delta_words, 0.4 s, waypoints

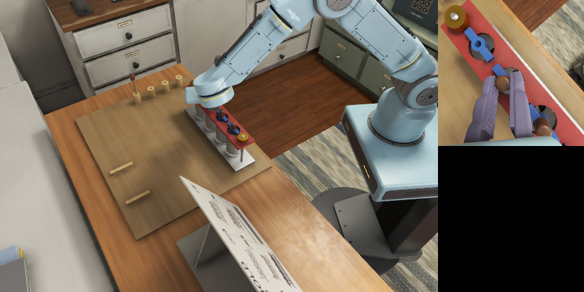R -28 691 769, -3 75 66, 100 1 4, 14. Camera 1703, -1 76 65, 100 2 0

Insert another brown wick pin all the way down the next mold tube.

R right 1 down 9 tipaway 0 close 6
